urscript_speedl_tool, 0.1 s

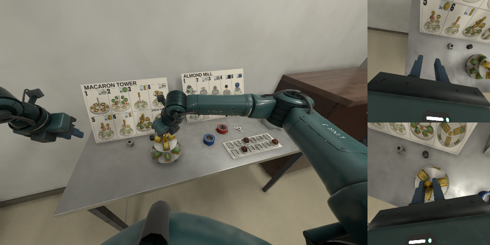R -87 368 378, -31 89 34, 71 -2 71, 20. L -387 307 304, -7 88 46, 99 -1 17, 30. Base. Camera 502, 0 63 77, 100 0 0

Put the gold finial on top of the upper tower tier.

speedl(in_tool([0.002, -0.003, 0.003, 0.00, 0.00, 0.00]), a=5) # right
rq_move(177) # right
speedl(in_tool([0.000, 0.000, 0.000, 0.00, 0.00, 0.00]), a=5) # left
rq_move(186) # left
set_base([0.000, 0.000, 0.00])
